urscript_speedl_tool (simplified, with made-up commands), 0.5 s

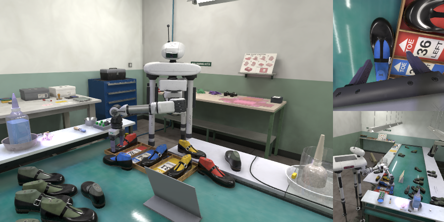R -286 520 1181, 0 100 1, 30 -1 95, 86. Base. Camera 1326, 0 24 97, 100 -2 0

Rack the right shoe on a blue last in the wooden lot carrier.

speedl(in_tool([-0.051, -0.039, 0.000, 0.00, -0.01, 0.38]), a=5)
rq_move(57)
set_base([0.000, 0.000, 0.000])
